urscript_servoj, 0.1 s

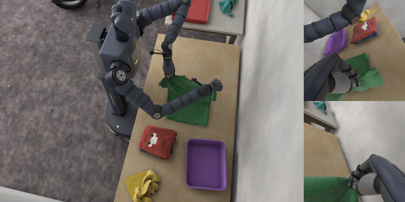R joints 48 14 -35 79 57 -62 -23, 653 -7 967, 17 24 -95, 55 78 30, 0, tips 16 41 125, 20 55 126, 3 49 126, -13 47 122, -27 49 109. L joints 102 36 -118 140 44 -39 57, 321 2 967, 3 -7 -100, -35 93 -7, 0, tips 16 -42 125, 20 -55 127, 6 -50 127, -13 -47 122, -28 -49 109. Torso joints 717. Base. Camera 469 -887 2382, -13 43 -89, 97 24 -2
servoj([0.8448, 0.2406, -0.6066, 1.3806, 0.9997, -1.0884, -0.3954]) # right
rq_move(255) # right
set_thumb([0.016, 0.041, 0.125]) # right
set_index([0.020, 0.055, 0.126]) # right
set_middle([0.003, 0.049, 0.126]) # right
set_ring([-0.013, 0.047, 0.122]) # right
set_little([-0.027, 0.049, 0.109]) # right
servoj([1.7788, 0.6219, -2.0544, 2.4481, 0.7679, -0.6888, 0.9932]) # left
rq_move(255) # left
set_thumb([0.016, -0.042, 0.125]) # left
set_index([0.020, -0.055, 0.127]) # left
set_middle([0.006, -0.050, 0.127]) # left
set_ring([-0.013, -0.047, 0.122]) # left
set_little([-0.028, -0.049, 0.109]) # left
set_torso([0.717])
set_base([0.000, 0.000, 0.0000])

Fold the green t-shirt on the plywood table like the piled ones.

servoj([0.8304, 0.1868, -0.6403, 1.3386, 0.9482, -1.0388, -0.3854]) # right
set_thumb([0.020, 0.078, 0.105]) # right
set_index([0.020, 0.033, 0.116]) # right
set_middle([0.005, 0.037, 0.120]) # right
servoj([1.7513, 0.7024, -2.1221, 2.4650, 0.7129, -0.6683, 0.9479]) # left
set_thumb([0.020, -0.080, 0.106]) # left
set_index([0.020, -0.032, 0.116]) # left
set_middle([0.005, -0.037, 0.119]) # left
set_little([-0.028, -0.050, 0.109]) # left
set_base([0.000, 0.000, -0.0004])
